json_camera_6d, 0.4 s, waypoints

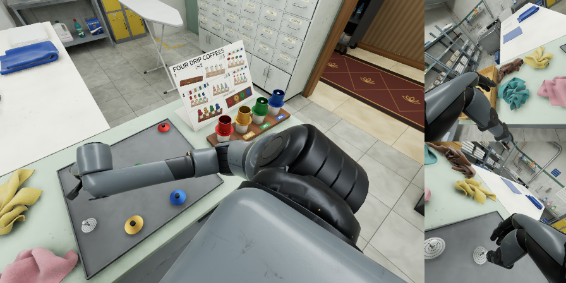R -395 137 628, -3 63 78, -90 -36 26, 22, tips 17 27 123, 25 67 124, 6 66 124, -13 40 66. L -586 349 95, 1 64 77, 89 35 -30, 96, tips 17 13 122, 29 -106 123, 6 -107 125, -18 -107 121. Base. Head -52 50. Camera 659, 0 -64 -77
{"right": {"position": [-0.395, 0.137, 0.628], "rotation": [-0.439, 0.691, -0.574, -0.898, -0.358, 0.256], "gripper": 0.022, "thumb": [0.017, 0.027, 0.123], "index": [0.025, 0.067, 0.124], "middle": [0.006, 0.066, 0.124], "ring": [-0.013, 0.040, 0.066]}, "left": {"position": [-0.586, 0.349, 0.095], "rotation": [0.460, -0.686, 0.563, 0.888, 0.352, -0.296], "gripper": 0.096, "thumb": [0.017, 0.013, 0.122], "index": [0.029, -0.106, 0.123], "middle": [0.006, -0.107, 0.125], "ring": [-0.018, -0.107, 0.121]}, "base": [0.000, 0.000, 0.000], "head": [-0.906, 0.881]}

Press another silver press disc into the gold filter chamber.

{"right": {"position": [-0.396, 0.143, 0.634], "rotation": [-0.442, 0.686, -0.578, -0.896, -0.364, 0.254], "gripper": 0.022, "thumb": [0.017, 0.027, 0.123], "index": [0.026, 0.066, 0.124], "middle": [0.006, 0.066, 0.124], "ring": [-0.013, 0.040, 0.066]}, "left": {"position": [-0.585, 0.348, 0.094], "rotation": [0.460, -0.686, 0.563, 0.888, 0.352, -0.296], "gripper": 0.096, "thumb": [0.017, 0.013, 0.122], "index": [0.029, -0.106, 0.123], "middle": [0.006, -0.107, 0.125], "ring": [-0.018, -0.107, 0.121]}, "base": [0.000, 0.000, 0.000], "head": [-0.905, 0.881]}
